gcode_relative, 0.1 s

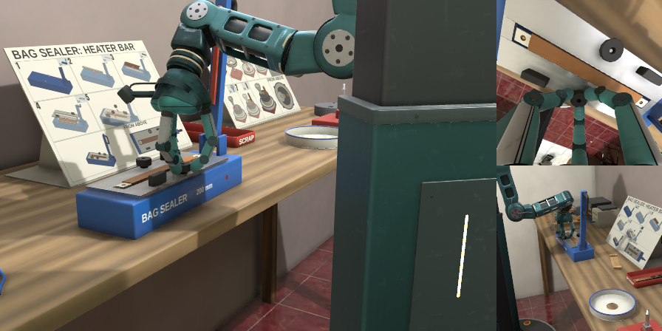R 226 281 81, 0 0 -100, 77 -64 0, 20, tips 0 -19 151, 15 9 150, -16 9 151. Base. Camera -702 353 326, 95 -19 -26, -20 -98 0

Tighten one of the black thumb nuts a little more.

G91 G1 X-0.2 Y-0.3 Z0.3 A-0.1 B0.1 C-10.5 S4.9
